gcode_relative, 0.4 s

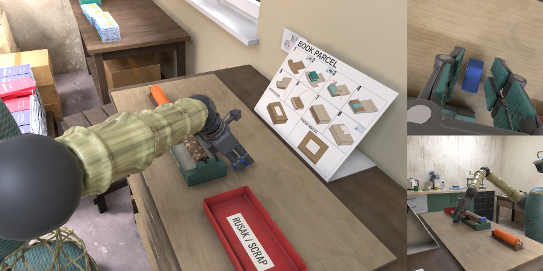R 792 -146 53, 57 8 -82, 14 -99 0, 40. Camera 496 -810 675, 21 77 -60, 97 -26 1

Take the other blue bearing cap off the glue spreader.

G91 G1 X-5.7 Y-0.8 Z21.8 A0.0 B0.0 C0.0 S39.9
